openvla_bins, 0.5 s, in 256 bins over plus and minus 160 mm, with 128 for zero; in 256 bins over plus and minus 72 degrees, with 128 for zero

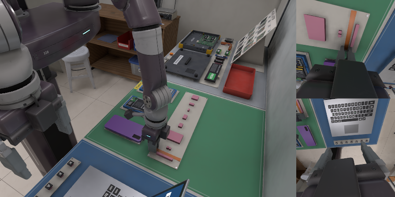R -193 91 350, -3 77 63, -37 58 -73, 94. L 20 169 656, -2 78 63, -46 55 -70, 11. Base. Camera 1362, 2 -77 -63

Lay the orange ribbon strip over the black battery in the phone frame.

128 128 128 128 128 128 255 127 113 121 128 128 128 24 128 128 128
